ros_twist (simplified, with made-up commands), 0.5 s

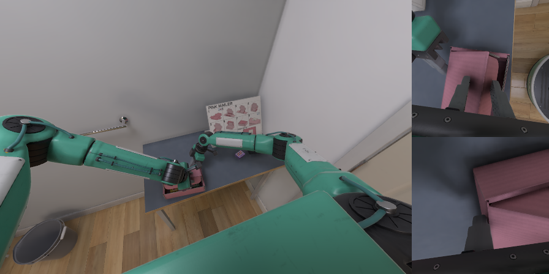R 590 -91 841, -10 51 -85, -98 9 17, 0. L 476 -68 911, 28 -37 -89, -94 11 -34, 33. Base. Camera 133 -27 1554, 66 -23 -72, -33 -94 0

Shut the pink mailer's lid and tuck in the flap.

right_twist: {linear: {x: 0.000, y: 0.000, z: 0.000}, angular: {x: 0.00, y: 0.00, z: 0.00}}
right_gripper: {position: 0.000}
left_twist: {linear: {x: -0.019, y: -0.001, z: -0.057}, angular: {x: -0.06, y: -0.37, z: 0.00}}
left_gripper: {position: 0.037}
cmd_vel: {linear: {x: 0.000, y: 0.000}, angular: {z: 0.000}}
